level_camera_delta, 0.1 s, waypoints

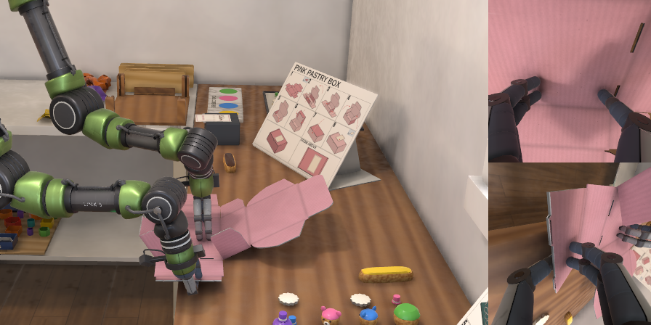R -82 803 1419, 17 76 63, -19 -60 78, 1, tips 0 -14 144, 12 8 147, -12 1 144. L -71 811 1683, 8 100 -1, -2 2 100, 84, tips 0 51 145, 12 -50 147, -12 -49 147. Base. Camera 1690, 1 36 93, 100 -3 0

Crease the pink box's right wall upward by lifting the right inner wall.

R500501501484505496499t500516492i500481491m500490495 L497515500500499500502t500499500i500495501m500499500 B500501500
